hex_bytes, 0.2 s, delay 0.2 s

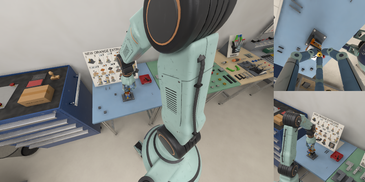R -58 540 402, 0 100 0, 32 0 -95, 14, tips 0 -14 146, 13 8 147, -12 7 146. Base. Camera 678, 0 82 58, 100 0 0

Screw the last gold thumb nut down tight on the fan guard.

8018018048067EAC9AFFF8007F480781580880B7EF80A814800800800
